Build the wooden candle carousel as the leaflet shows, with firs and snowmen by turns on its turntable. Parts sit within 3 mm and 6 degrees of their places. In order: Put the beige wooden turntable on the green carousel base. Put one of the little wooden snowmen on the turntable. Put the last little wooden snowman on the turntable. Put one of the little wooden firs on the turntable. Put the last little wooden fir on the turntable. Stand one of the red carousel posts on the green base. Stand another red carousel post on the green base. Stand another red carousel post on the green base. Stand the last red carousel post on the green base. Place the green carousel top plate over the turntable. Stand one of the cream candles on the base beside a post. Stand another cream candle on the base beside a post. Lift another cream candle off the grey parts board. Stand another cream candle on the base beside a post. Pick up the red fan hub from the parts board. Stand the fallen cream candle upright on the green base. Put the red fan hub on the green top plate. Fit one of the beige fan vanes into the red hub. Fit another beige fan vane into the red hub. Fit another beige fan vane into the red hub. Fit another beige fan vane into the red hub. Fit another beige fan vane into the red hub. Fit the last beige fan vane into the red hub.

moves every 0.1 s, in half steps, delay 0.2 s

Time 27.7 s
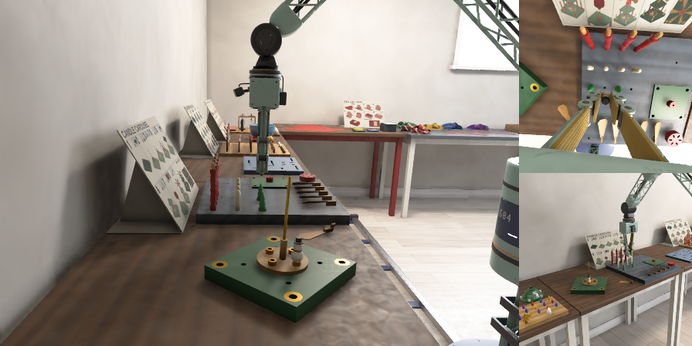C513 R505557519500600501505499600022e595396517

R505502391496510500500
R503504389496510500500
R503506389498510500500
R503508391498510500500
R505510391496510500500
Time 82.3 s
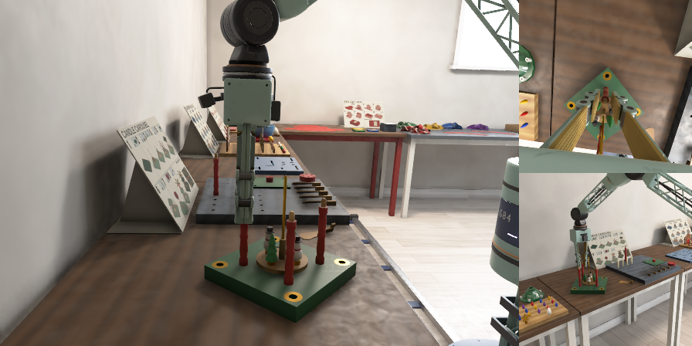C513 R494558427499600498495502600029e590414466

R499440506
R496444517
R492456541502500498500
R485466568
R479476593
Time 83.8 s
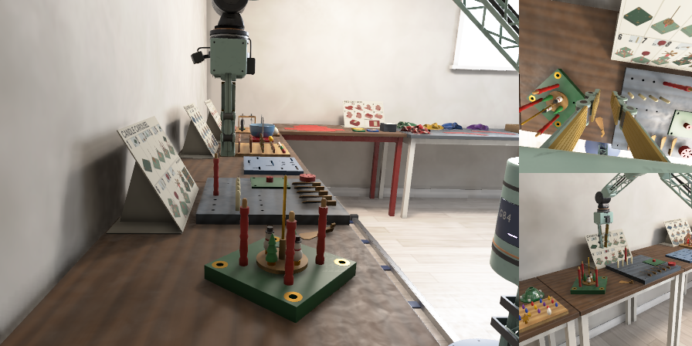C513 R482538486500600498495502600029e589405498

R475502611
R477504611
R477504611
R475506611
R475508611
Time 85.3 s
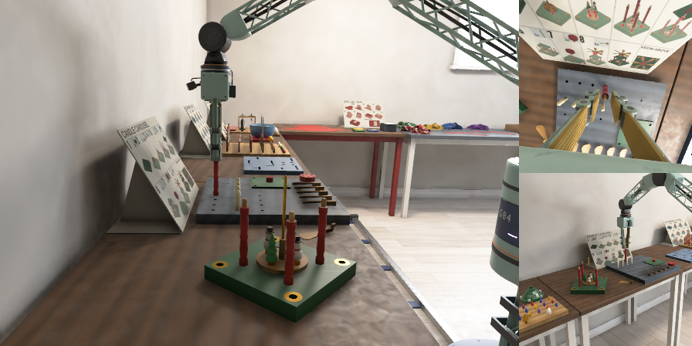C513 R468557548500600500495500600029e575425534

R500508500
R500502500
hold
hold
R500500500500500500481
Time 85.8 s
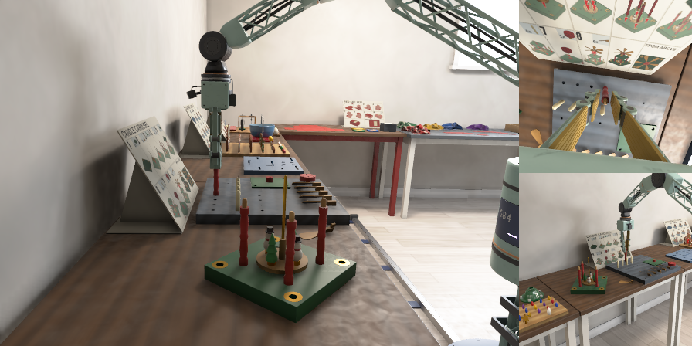C513 R468561548500600500495500600029e574426534

hold
R500500498
hold
hold
hold
R500500500500500500492
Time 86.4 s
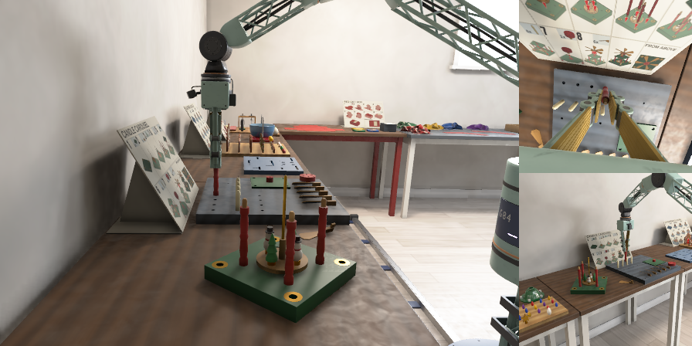C513 R468561548500600500495500600017e574426533

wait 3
R500498500
R502490500
R502476500
R500460496
R499450488
R500454466
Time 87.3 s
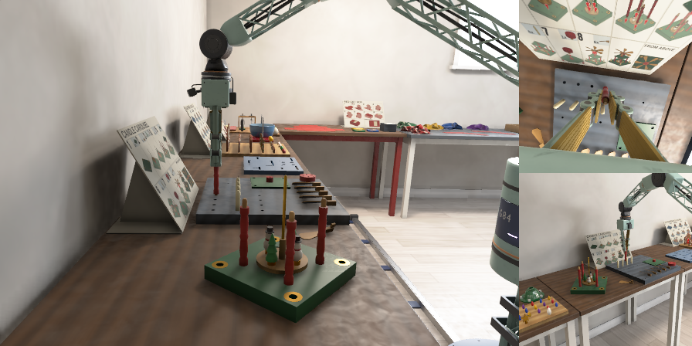C513 R469557547499600500495500600017e576423533

R502464441
R502474417
R504482401
R507488395
R511490392
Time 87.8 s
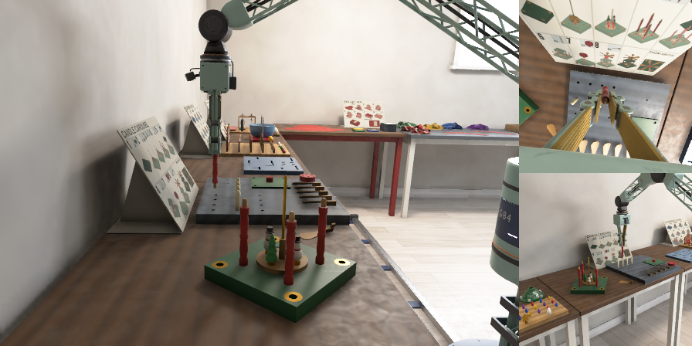C513 R469547533499600501495499600017e578418523

R515492394
R522494397
R528496399
R532494398
R538496400
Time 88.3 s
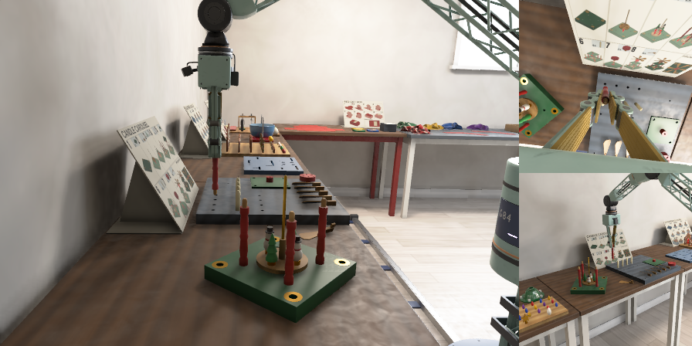C513 R473545505499600501495499600017e582413507

R546498403
R553500406
R557498410
R561502413
R566504417
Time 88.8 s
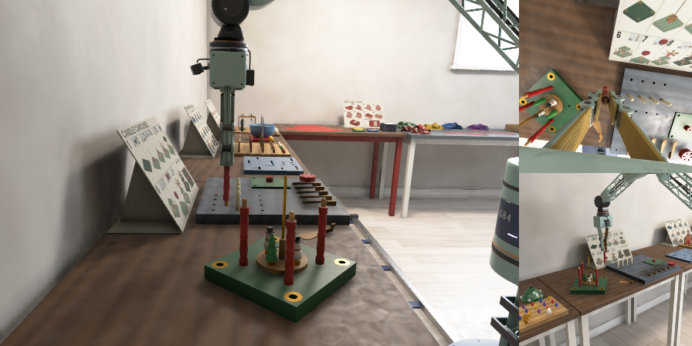C513 R483545481499600501495499600017e588406496

R570506418
R570508422
R567512431
R560518441
R546526455
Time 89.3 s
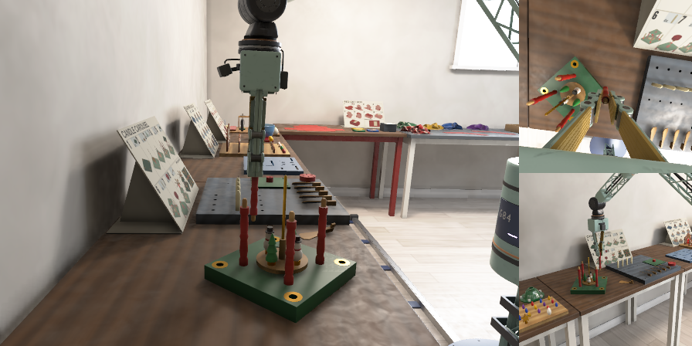C513 R501546459498600501495499600017e598398484

R529530471
R515528486
R504520498
hold
hold
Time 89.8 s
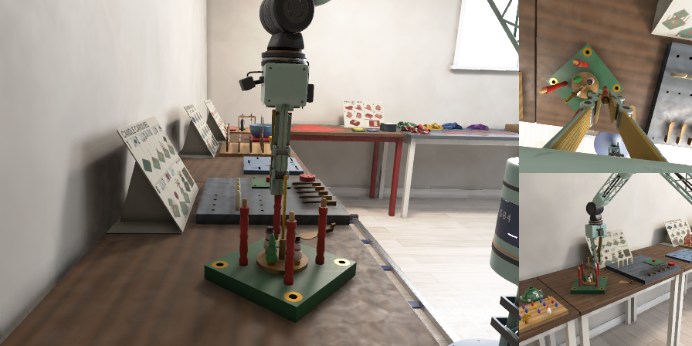C513 R512553448500600501495499600017e601397477

hold
R500500500
hold
R502504498
R502506498
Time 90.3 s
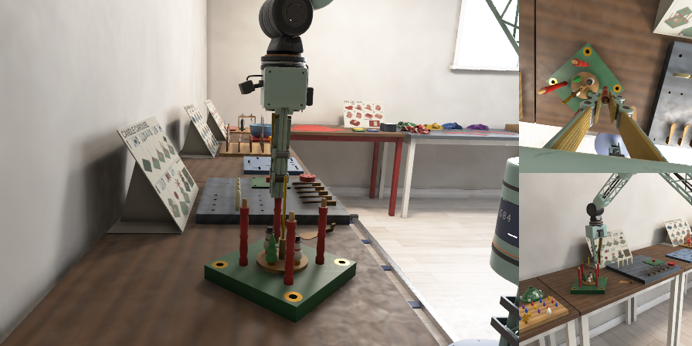C513 R512554448500600500495500600017e600397477

R500510500
R500510500
R500510500
R500510500
R500510500
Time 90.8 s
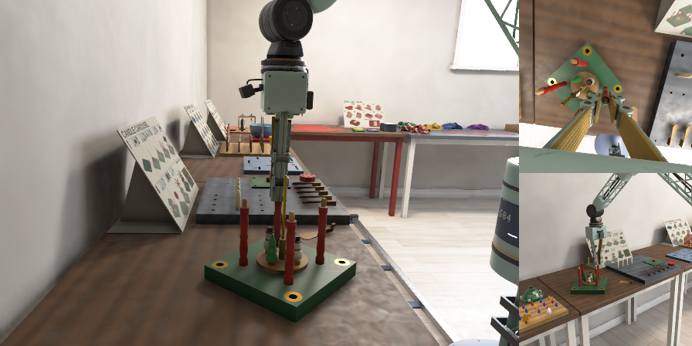C513 R512556448500600500495500600017e600398477

R500510500
R500510500
R500510500
R500510500
R500510500
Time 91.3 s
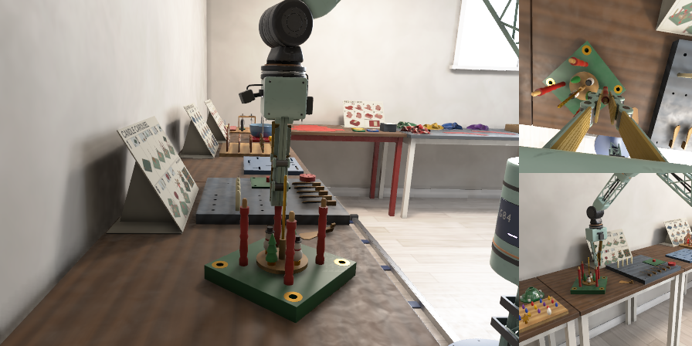C513 R512559448500600500495500600017e598400477

R500510500
R500508500
R500504500
hold
hold
R500500500
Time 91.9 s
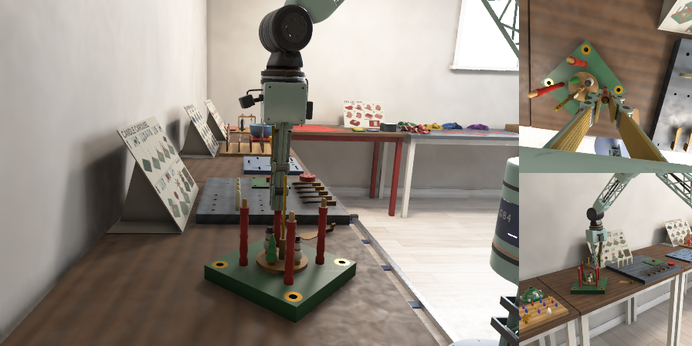C513 R512561448500600500495500600017e598400476

hold
hold
hold
R500500500500500500525
hold
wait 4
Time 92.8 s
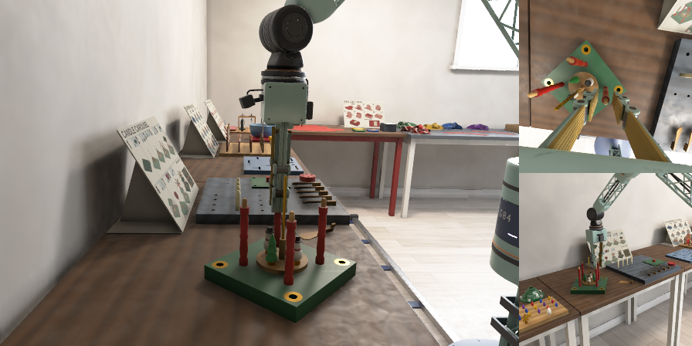C513 R512561448500600500495500600042e598400476

R500496500
R500486500
R500472500
R500456500
R500446502
R501444506
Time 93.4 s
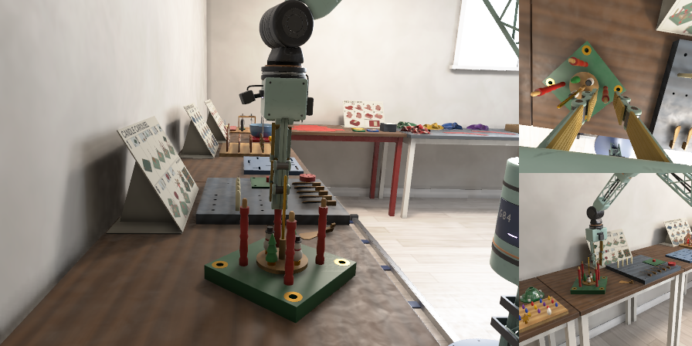C513 R512557448500600500495500600042e600398477

R500450520
R499466544
R499480572
R502494594
R501502606
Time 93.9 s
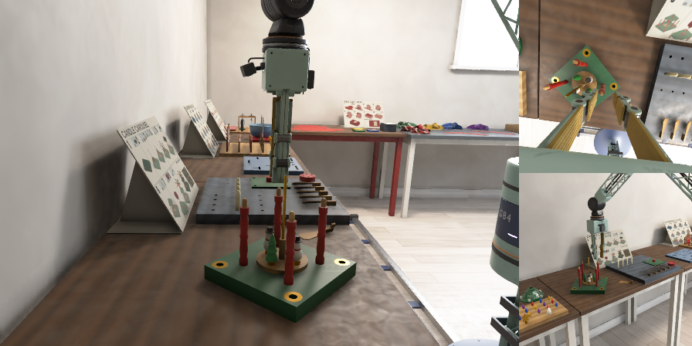C513 R512545453499600500495500600042e604392481

R501506610
R499508611
R499510611
R501512610
R501514608
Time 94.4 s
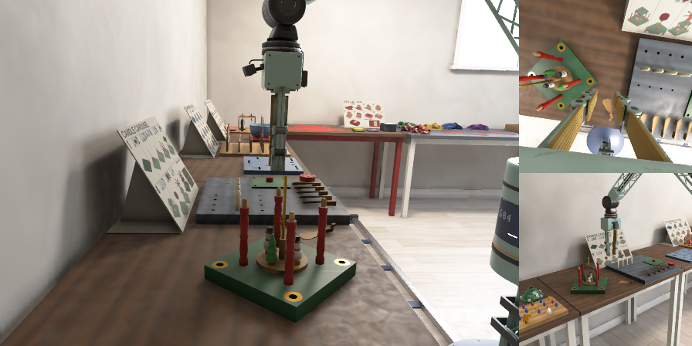C513 R512545483499600499495501600042e604388500

R501516610
R501516610
R501514610
R499516609
R499518609
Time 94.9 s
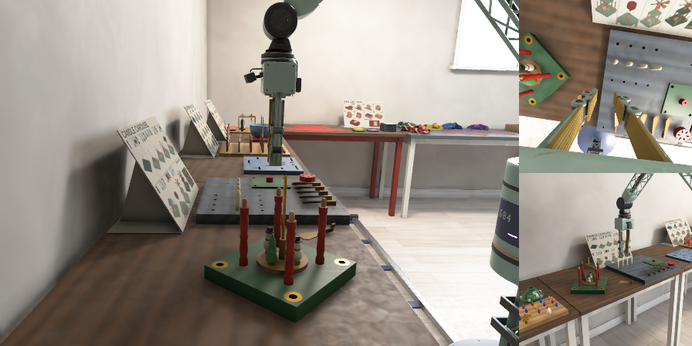C513 R512549510500600499495501600042e603388513

R499518611
R501518610
R501518610
R501520610
R501522608
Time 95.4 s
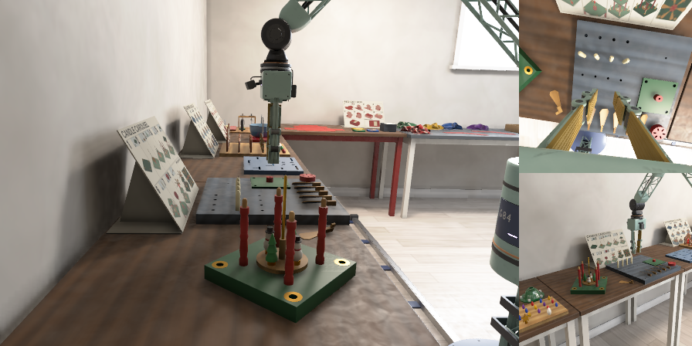C513 R513553539500600499495501600042e601391529

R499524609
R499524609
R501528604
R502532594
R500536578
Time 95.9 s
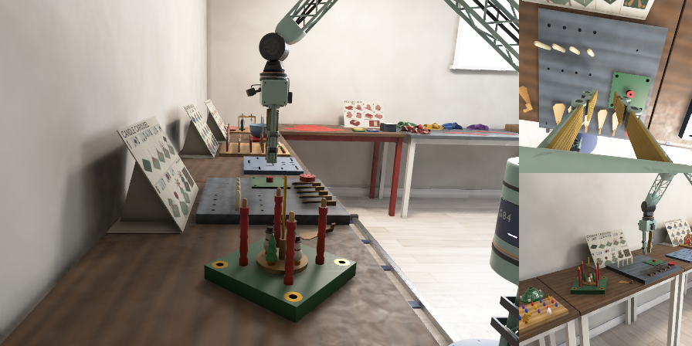C513 R513560571500600499495501600042e598399550

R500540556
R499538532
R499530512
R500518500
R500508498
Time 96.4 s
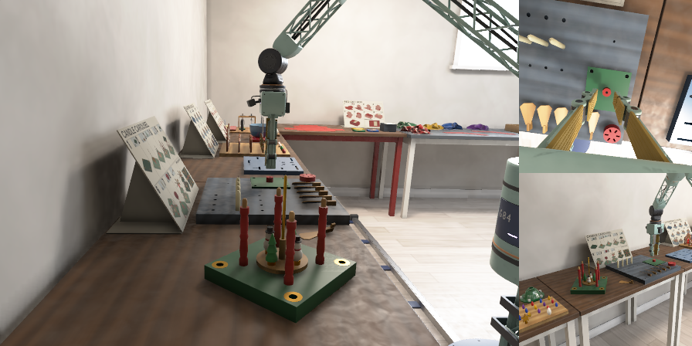C513 R513569587500600499495501600042e595405558

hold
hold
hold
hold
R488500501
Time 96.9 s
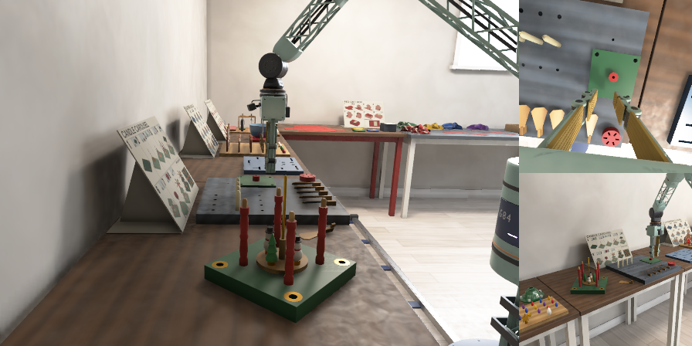C513 R513571587500600500495500600042e594406558

R476500504
R459500510500502500500
R451500515
R453508513500502500500
R467524509
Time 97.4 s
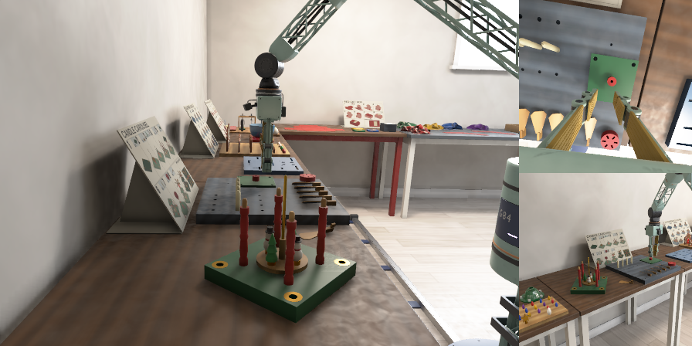C513 R507571589500600500496500600042e591411559

R482538504
R496544500
R500534500
R500522500
hold
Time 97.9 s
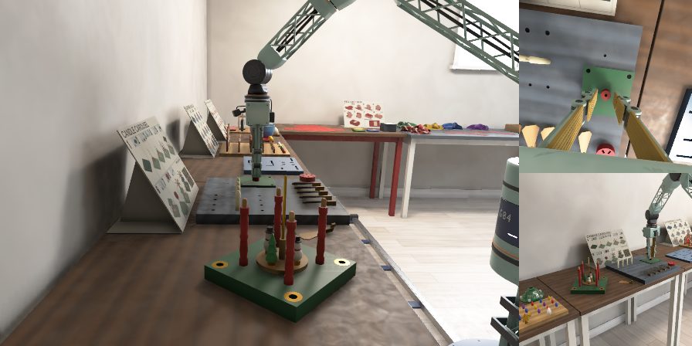C513 R501578590501600500496500600042e586418560

R500504500
hold
hold
R500500502500500500475
hold
hold
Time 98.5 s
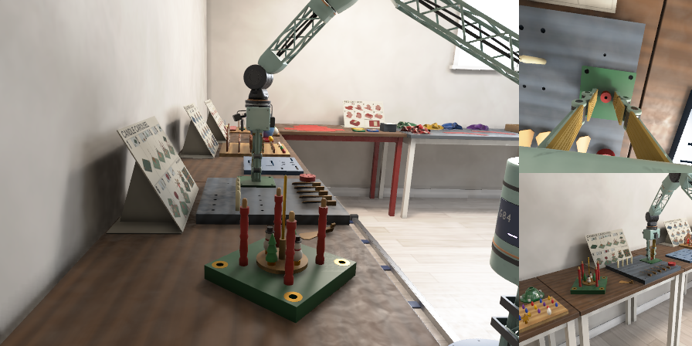C513 R501581590500600500496500600042e585419560

hold
hold
R500498500
R500488500
R502474498
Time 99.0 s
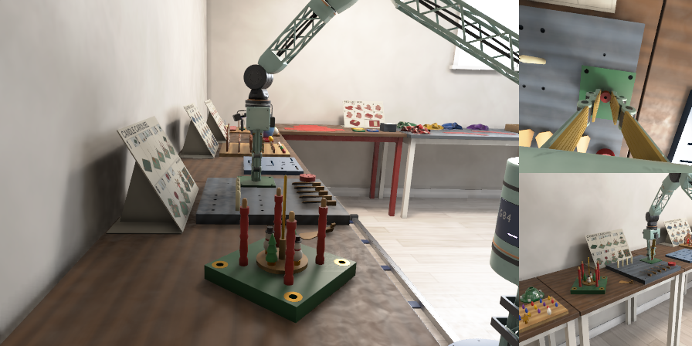C513 R501581591500600500496500600025e585419561

R503450486500504500500
R503432468500506500500
R506424441500510498500
R508430419500512498500
R508440405500514498500
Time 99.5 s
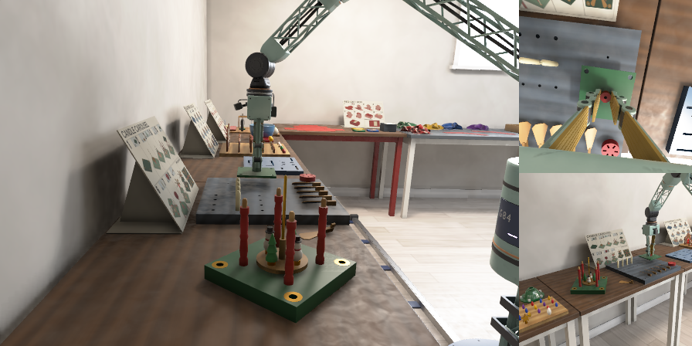C513 R501567584499600500501500600025e590409555

R508446401498514498500
R510454400498516496500
R510458398498518496500
R509458394498518498500
R509460394498518498500
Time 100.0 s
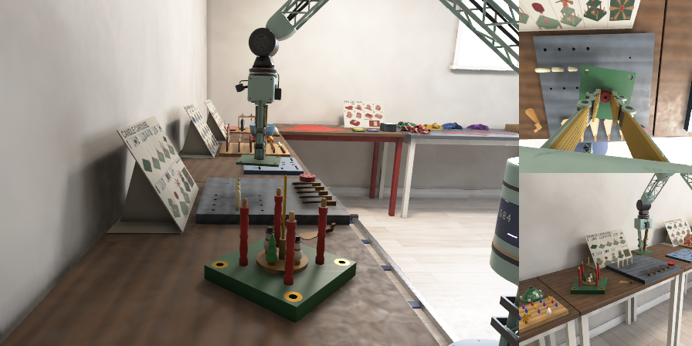C513 R504553558499600501516499599025e597397538

R511462394496518498500
R509464394496520498500
R511464394498520498500
R511466392498520498500
R511468392498520498500
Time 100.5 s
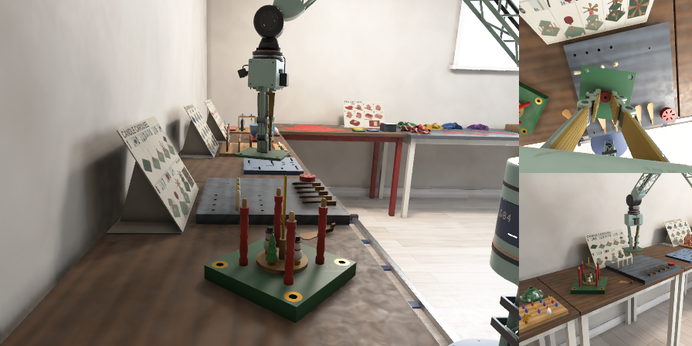C513 R507543530499600501533499594025e603389522

R509468393498520498500
R509468391496518498500
R509468393496518498500
R511472394498518498500
R511474392498516498500
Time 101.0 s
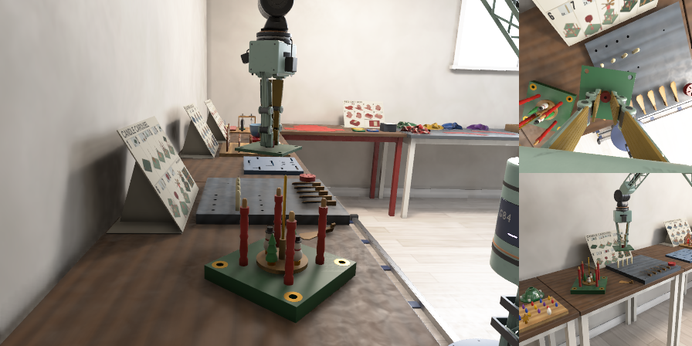C513 R509534501499600501550499587025e608384507

R511474392498514500500
R509476394498514500500
R508482401496512500500
R507492411496508498500
R507506431496506498500
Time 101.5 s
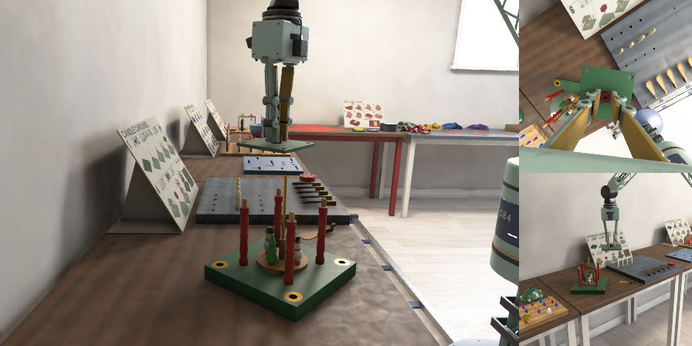C513 R512528473499600502562499579025e612383493

R505516451498504500500
R502520476498502500500
R501518494
R500512502
hold
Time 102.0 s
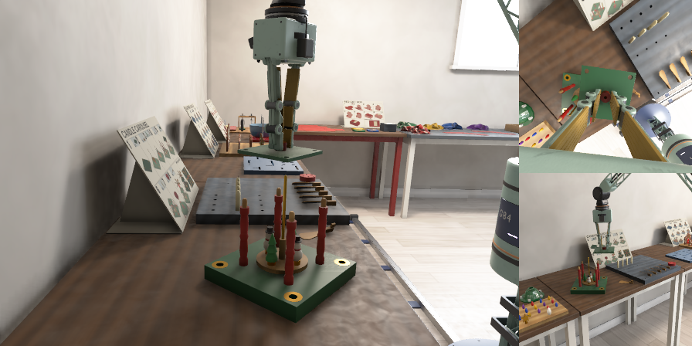C513 R513531461500600501564499577025e610385487

hold
R499500488
R499498472
R501488450
R503476431
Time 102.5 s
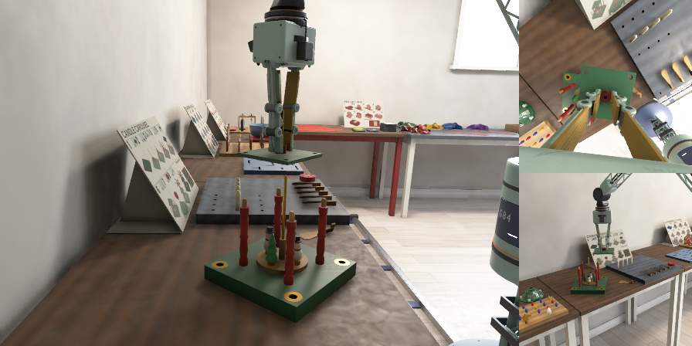C513 R513532459500600500564500577025e610386486

R502468421
R502470419
R502488425498500500500
R501512432
R500530442
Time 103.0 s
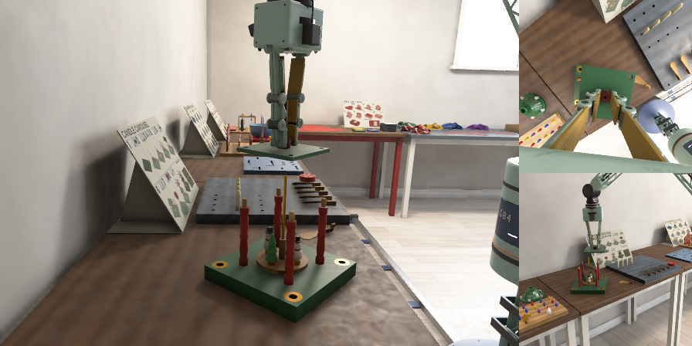C513 R514526439500600502564499577025e612387476

R499534456
R501524472
R502514484
R501506494
hold
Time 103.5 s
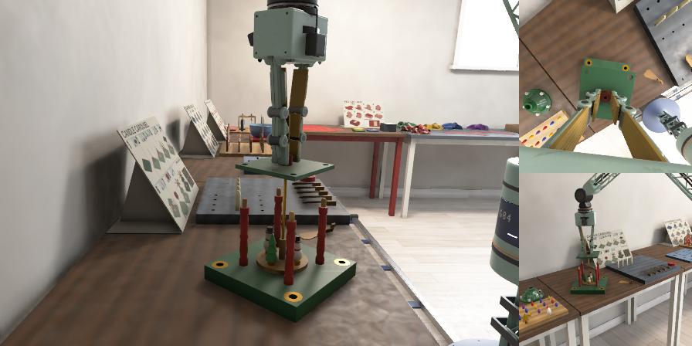C513 R514532429500600501564499577025e609392469

hold
hold
R500500500
R500504500
R500506500500502502500
R500508500
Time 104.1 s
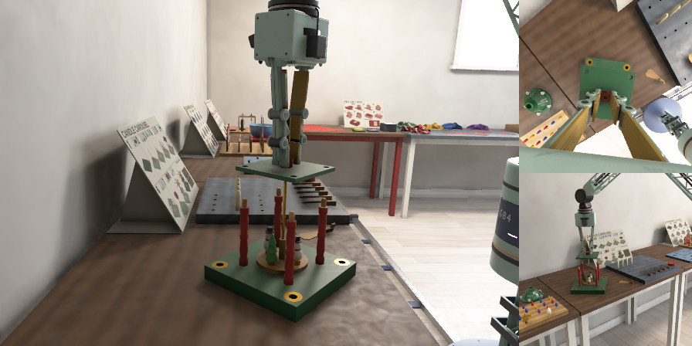C513 R514533428500600500564500577025e609392470

R500508500
R498510500
R500510500
R500510500
R500510500
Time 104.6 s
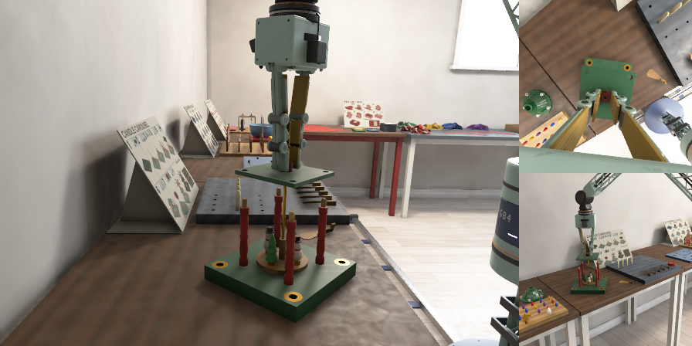C513 R514535428499600500565500576025e609392469

R500510500
R500510500
R500510500
R500510500
R500510500
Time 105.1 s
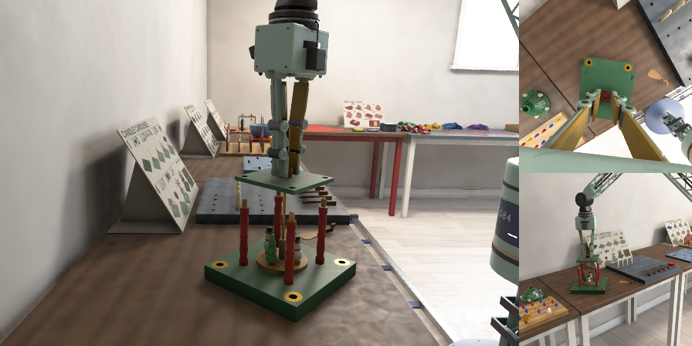C513 R513538428499600500565500576025e607394469

R500510500
R500510500
R500510500
R500510500
R500512502
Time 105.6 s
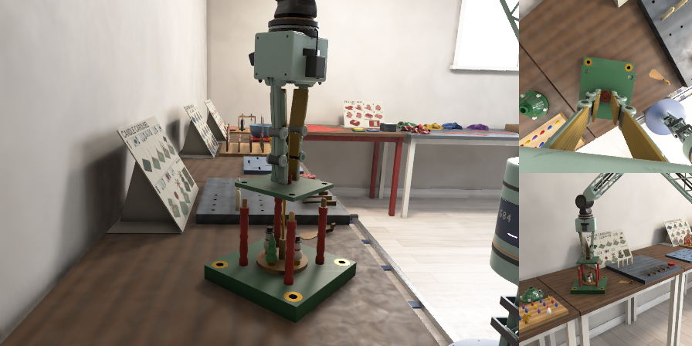C513 R514541428499600500565500576025e606395468

R502510502
R500510500
R500510500
R500510500
R500510500
